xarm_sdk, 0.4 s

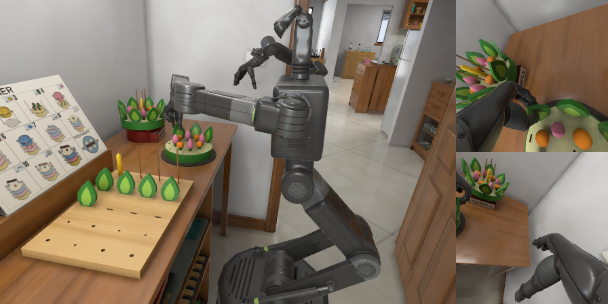R 283 -413 273, 0 0 -100, 93 -37 0, 96, tips 15 -12 123, 21 106 124, 4 106 125, -13 107 122, -28 104 102. L 534 -146 97, -17 16 -97, -72 66 23, 8, tips 15 -35 125, 24 -59 125, 6 -58 126, -10 -43 56, -22 -42 51. Base. Camera 25 1026 536, 20 -89 -40, -97 -24 5
right.set_servo_cartesian([283.3, -413.1, 272.6, 179.8, -0.1, 68.6])
right.set_gripper_position(850)
right.move_thumb(15.0, -12.1, 123.1)
right.move_index(21.1, 105.7, 124.2)
right.move_middle(4.0, 106.3, 125.3)
right.move_ring(-12.5, 106.7, 121.6)
right.move_little(-28.1, 104.4, 102.2)
left.set_servo_cartesian([534.4, -146.0, 97.0, 166.4, -0.1, -132.5])
left.set_gripper_position(71)
left.move_thumb(15.0, -35.4, 124.7)
left.move_index(23.8, -58.6, 125.2)
left.move_middle(5.8, -58.3, 125.6)
left.move_ring(-10.2, -42.7, 55.6)
left.move_little(-21.9, -41.8, 50.7)
base.move(0.0, 0.0, 0.0)

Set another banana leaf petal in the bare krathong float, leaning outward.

right.set_servo_cartesian([283.4, -413.0, 272.6, 179.7, -0.1, 68.6])
left.set_servo_cartesian([538.5, -146.8, 118.8, 166.4, -0.1, -132.5])
left.set_gripper_position(150)
left.move_thumb(15.0, -30.6, 124.7)
left.move_index(23.8, -63.2, 125.3)
left.move_middle(5.8, -62.9, 125.6)
left.move_ring(-10.1, -41.0, 61.2)
left.move_little(-21.4, -39.7, 55.3)
base.move(0.1, -0.1, 0.0)
